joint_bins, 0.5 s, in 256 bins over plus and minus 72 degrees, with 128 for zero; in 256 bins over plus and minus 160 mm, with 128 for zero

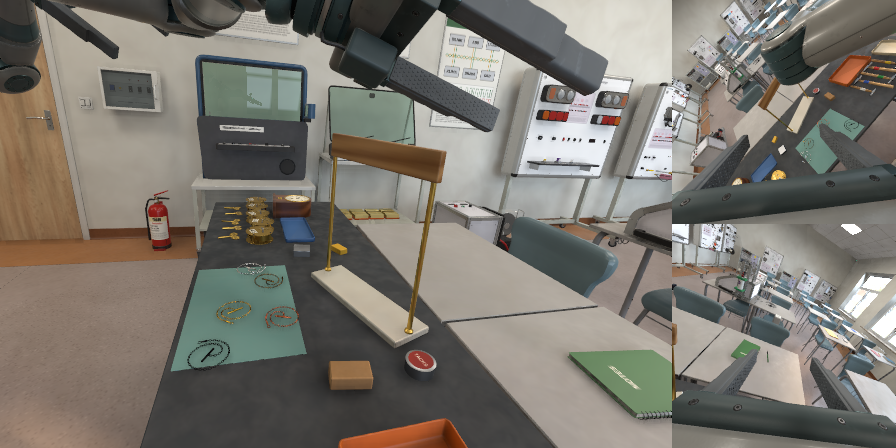R joints 94 -13 96 140 163 70 -109, 465 -660 445, 53 -77 -34, -71 -63 31, 97. L joints 76 29 -44 135 -109 86 6, 522 -6 529, 45 -67 -59, -88 -21 -44, 128. Torso joints 832. Camera 124 -671 424, 83 46 -33, 50 -86 7

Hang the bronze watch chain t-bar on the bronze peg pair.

75 127 87 126 128 131 182 187 128 128 128 128 128 128 128 255 128
